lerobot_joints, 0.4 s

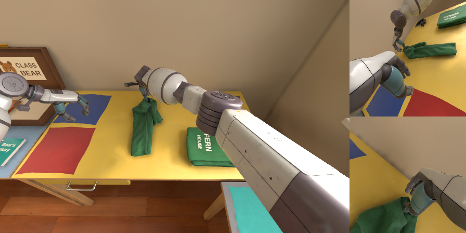R joints 93 -6 -81 39 42 -51 46, 951 192 792, 0 0 -100, 98 18 1, 36, tips 21 30 153, 30 86 154, 6 87 154. L joints 42 58 -8 98 81 -74 -34, 673 461 908, 0 0 -100, -70 71 0, 36, tips 22 -30 153, 30 -86 155, 6 -86 154. Torso joints 465. Base. Head 0 48. Camera 203 0 1422, 67 0 -74, 0 -100 0
{"right_j1.pos": 93.4, "right_j2.pos": -5.6, "right_j3.pos": -81.0, "right_j4.pos": 38.6, "right_j5.pos": 42.2, "right_j6.pos": -51.0, "right_j7.pos": 45.6, "right_grip.pos": 31, "right_thumb_x.pos": 21.2, "right_thumb_y.pos": 29.6, "right_thumb_z.pos": 152.9, "right_index_x.pos": 29.8, "right_index_y.pos": 86.2, "right_index_z.pos": 154.4, "right_middle_x.pos": 5.8, "right_middle_y.pos": 86.7, "right_middle_z.pos": 154.3, "left_j1.pos": 42.3, "left_j2.pos": 57.9, "left_j3.pos": -8.1, "left_j4.pos": 98.3, "left_j5.pos": 80.9, "left_j6.pos": -73.7, "left_j7.pos": -33.8, "left_grip.pos": 30, "left_thumb_x.pos": 21.7, "left_thumb_y.pos": -29.9, "left_thumb_z.pos": 153.2, "left_index_x.pos": 29.8, "left_index_y.pos": -86.4, "left_index_z.pos": 154.8, "left_middle_x.pos": 6.0, "left_middle_y.pos": -86.1, "left_middle_z.pos": 154.0, "t1.pos": 464.9, "forward.pos": 0.0, "left.pos": 0.0, "turn_left.pos": 0.0, "pan.pos": 0.1, "tilt.pos": 48.0}

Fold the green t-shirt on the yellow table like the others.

{"right_j1.pos": 95.5, "right_j2.pos": 4.3, "right_j3.pos": -83.3, "right_j4.pos": 56.7, "right_j5.pos": 44.9, "right_j6.pos": -55.7, "right_j7.pos": 46.8, "right_grip.pos": 31, "right_thumb_x.pos": 21.0, "right_thumb_y.pos": 29.6, "right_thumb_z.pos": 152.7, "right_index_x.pos": 29.8, "right_index_y.pos": 86.6, "right_index_z.pos": 154.3, "right_middle_x.pos": 5.6, "right_middle_y.pos": 87.1, "right_middle_z.pos": 155.1, "left_j1.pos": 42.2, "left_j2.pos": 58.0, "left_j3.pos": -8.0, "left_j4.pos": 98.2, "left_j5.pos": 80.9, "left_j6.pos": -73.7, "left_j7.pos": -33.9, "left_grip.pos": 30, "left_thumb_x.pos": 21.6, "left_thumb_y.pos": -30.1, "left_thumb_z.pos": 153.2, "left_index_x.pos": 29.8, "left_index_y.pos": -86.3, "left_index_z.pos": 154.9, "left_middle_x.pos": 6.0, "left_middle_y.pos": -85.9, "left_middle_z.pos": 154.0, "t1.pos": 465.4, "forward.pos": 0.0, "left.pos": 0.0, "turn_left.pos": 0.0, "pan.pos": 0.2, "tilt.pos": 48.0}
